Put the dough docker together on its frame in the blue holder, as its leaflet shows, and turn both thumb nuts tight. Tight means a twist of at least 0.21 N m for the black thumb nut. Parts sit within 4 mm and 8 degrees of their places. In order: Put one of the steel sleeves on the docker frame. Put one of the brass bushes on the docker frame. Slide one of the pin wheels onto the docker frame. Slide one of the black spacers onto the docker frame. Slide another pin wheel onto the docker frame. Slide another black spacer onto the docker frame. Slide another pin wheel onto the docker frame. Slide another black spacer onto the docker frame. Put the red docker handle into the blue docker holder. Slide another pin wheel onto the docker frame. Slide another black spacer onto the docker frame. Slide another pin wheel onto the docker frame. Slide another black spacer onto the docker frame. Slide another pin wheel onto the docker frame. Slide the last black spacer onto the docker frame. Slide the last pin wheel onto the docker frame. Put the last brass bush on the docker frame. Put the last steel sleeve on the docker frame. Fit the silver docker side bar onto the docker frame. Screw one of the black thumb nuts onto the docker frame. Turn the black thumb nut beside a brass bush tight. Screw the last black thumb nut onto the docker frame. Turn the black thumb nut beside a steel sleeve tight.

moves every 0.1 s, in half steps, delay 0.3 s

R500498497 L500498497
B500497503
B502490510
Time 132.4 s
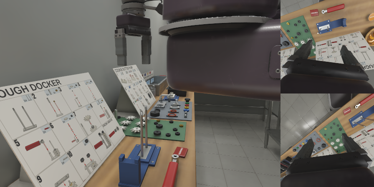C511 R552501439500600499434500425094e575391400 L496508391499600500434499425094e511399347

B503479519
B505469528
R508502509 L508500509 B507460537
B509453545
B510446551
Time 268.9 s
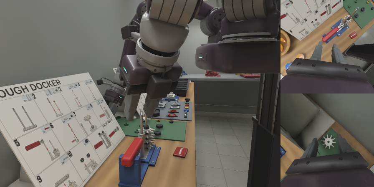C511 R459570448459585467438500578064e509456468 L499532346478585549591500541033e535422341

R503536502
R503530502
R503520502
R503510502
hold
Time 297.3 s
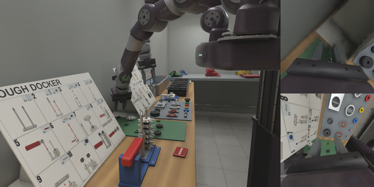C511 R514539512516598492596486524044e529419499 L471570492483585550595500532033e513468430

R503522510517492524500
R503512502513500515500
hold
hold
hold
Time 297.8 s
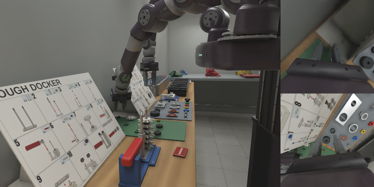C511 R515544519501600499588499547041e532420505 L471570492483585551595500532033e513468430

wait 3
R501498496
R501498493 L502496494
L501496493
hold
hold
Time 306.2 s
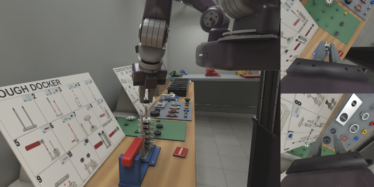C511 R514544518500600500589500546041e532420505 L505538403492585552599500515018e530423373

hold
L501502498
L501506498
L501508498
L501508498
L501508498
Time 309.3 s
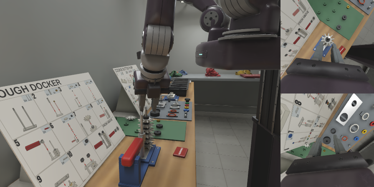C511 R514544518500600500589500546041e533420504 L506542394491584553599500515028e527426366

L482494600501514498505
L483496599500514500500
L485496597502514501504
L483496599504514501500
L482496598503514500504
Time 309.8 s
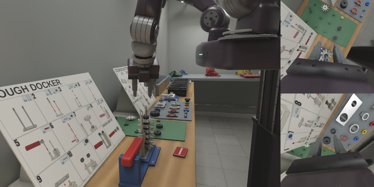C511 R514544518500600500589500546041e532420504 L501534415498585552600500504040e527420378

L482496598503514500500
L482496600502512501505
L482496600502512501500
L482496598503514500504
L483496596503514500500
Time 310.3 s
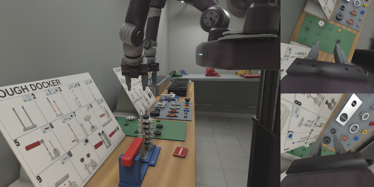C511 R514544518500600500589500546041e533420504 L496534442505585552600500491053e523423395

L483500596503514502506
L482506598503516502500
L486526586502514501500
L489556563
L493578538
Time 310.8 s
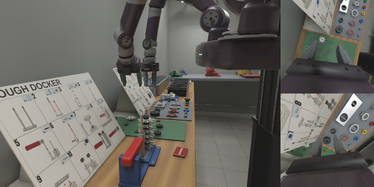C511 R514544518500600500589500546041e533420504 L491534469512585551598500478063e518429411

L498592516
L500594503
L501588498
L501574498
L502558497
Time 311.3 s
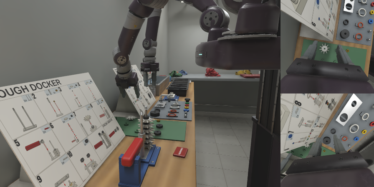C511 R514544518500600500589500546041e533420504 L488553482515585551596499473063e514449422

L502536497502500501500
L502516497
hold
hold
hold
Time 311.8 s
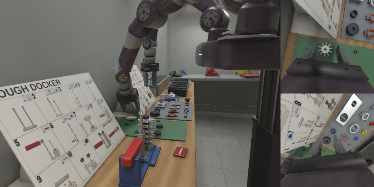C511 R514544518500600500589500546041e533420504 L488569482514585551596500473063e512466423

Re505504497 L497516495500498500500
L493532492
L496536492
L498530496
L502522497
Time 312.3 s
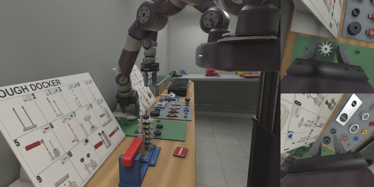C511 R514544518500600500589500546041e533421504 L488573481514585551597500474063e512468423

L502510497
hold
hold
hold
L502498497500498500479
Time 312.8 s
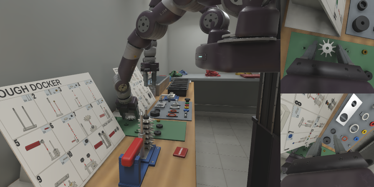C511 R514544518500600500589500546041e533421504 L487579481514585551597500474063e512475423

hold
L503498500
hold
hold
hold
hold
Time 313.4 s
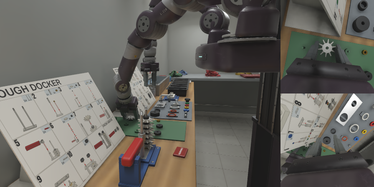C511 R514544518500600500589500546041e533421504 L487579481513585551597500475054e512475423

hold
L501498496
hold
L502496497
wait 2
L502480497
L502456497
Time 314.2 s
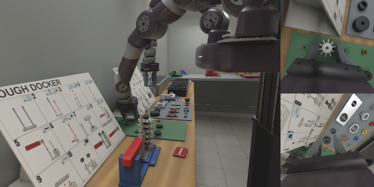C511 R514544518500600500589500546041e533421504 L487579481513585551597500475054e512475423

L504434488
L507422475
L511422453500494500500
L516434431498488499500
L520446416500484497500
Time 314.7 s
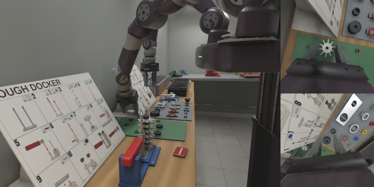C511 R514544518500600500589500546041e533421504 L487568479513585552597501475054e512466422

L521454412500484497500
L520458409498486499500
L522458408498486499500
L523458409498484499500
L522458410498484499500
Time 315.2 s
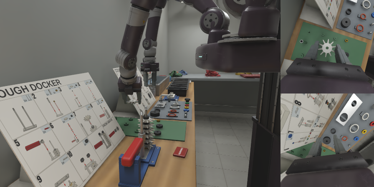C511 R514544518500600500589500546041e533421504 L492552459506584554599501488054e516444411

L520460409498486499500
L522460408498484499500
L522460408498484499500
L522462408498484499500
L523468406498488499500
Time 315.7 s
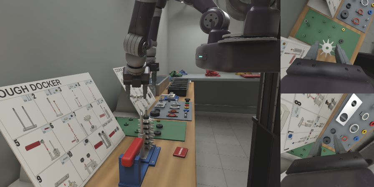C511 R515544518500600500589500546041e533421504 L496542437499584554600501501054e523430394

L523478403498492499500
L523490403
L522500408
L518508428
L514516450
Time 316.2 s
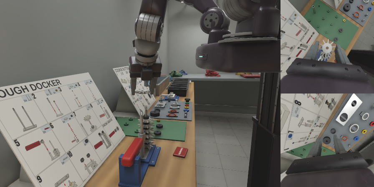C511 R515544518500600500589500546041e533421504 L502532409492584553599501515054e531419378

L511522470
L505526487
L502516494
hold
hold
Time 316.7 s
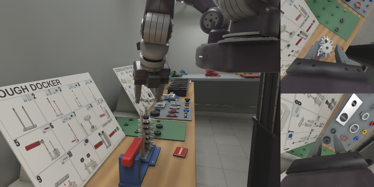C511 R514544518500600500589500546041e533421504 L506536395492584553599500514054e530420367

hold
L499500514
L498502529
L497502533500498500500
L497500533
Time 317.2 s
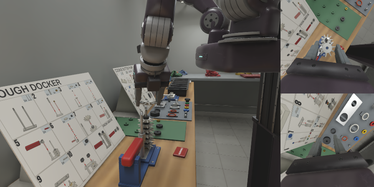C511 R514544518500600500589500546041e533421504 L506538395492585553599500515054e529422367

L499504524
L501508511
L500506503
hold
hold
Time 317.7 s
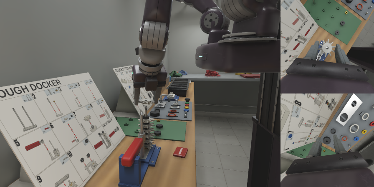C511 R514544518500600500589500546041e533421504 L505539403492585552599500515054e529423373

hold
L504500498
L502504497
L502506497
L501508498
L501508498
